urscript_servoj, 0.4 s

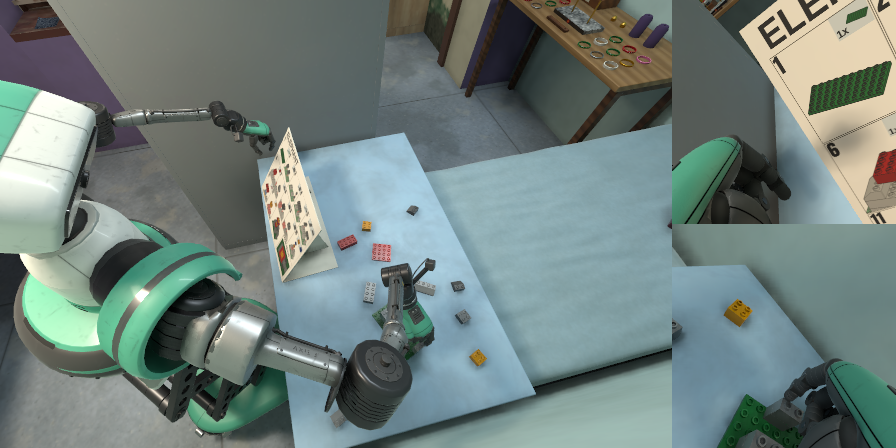R joints 49 76 -82 92 51 -84 143, 330 -543 784, -1 -1 -100, -42 -91 1, 53, tips 17 1 125, 16 94 125, 6 44 74, -10 40 66, -22 39 60. L joints 75 45 -92 76 76 -36 8, 607 199 867, 0 0 -100, -88 47 0, 14, tips 15 -27 124, 15 -67 125, 7 -43 74, -10 -40 66, -21 -39 60. Torso joints 314. Base. Camera 39 -489 1697, 44 30 -85, 53 -85 -3
servoj([0.8566, 1.3318, -1.4322, 1.6017, 0.8890, -1.4696, 2.4902]) # right
rq_move(114) # right
set_thumb([0.017, 0.001, 0.125]) # right
set_index([0.016, 0.094, 0.125]) # right
set_middle([0.006, 0.044, 0.074]) # right
set_ring([-0.010, 0.040, 0.066]) # right
set_little([-0.022, 0.039, 0.060]) # right
servoj([1.3113, 0.7833, -1.5977, 1.3278, 1.3227, -0.6350, 0.1318]) # left
rq_move(219) # left
set_thumb([0.015, -0.027, 0.124]) # left
set_index([0.015, -0.067, 0.125]) # left
set_middle([0.007, -0.043, 0.074]) # left
set_ring([-0.010, -0.040, 0.066]) # left
set_little([-0.021, -0.039, 0.060]) # left
set_torso([0.314])
set_base([0.000, 0.000, 0.0000])

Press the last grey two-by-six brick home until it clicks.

servoj([0.8869, 1.2813, -1.4119, 1.6479, 0.8933, -1.5580, 2.5369]) # right
rq_move(118) # right
set_thumb([0.015, 0.001, 0.124]) # right
set_index([0.015, 0.091, 0.125]) # right
set_middle([0.006, 0.043, 0.074]) # right
set_little([-0.021, 0.039, 0.060]) # right
servoj([1.3103, 0.7779, -1.5981, 1.3208, 1.3236, -0.6352, 0.1300]) # left
set_thumb([0.015, -0.026, 0.124]) # left
set_middle([0.006, -0.044, 0.074]) # left
set_ring([-0.010, -0.041, 0.065]) # left
set_little([-0.021, -0.039, 0.059]) # left
set_torso([0.315])
set_base([0.000, 0.000, 0.0004])
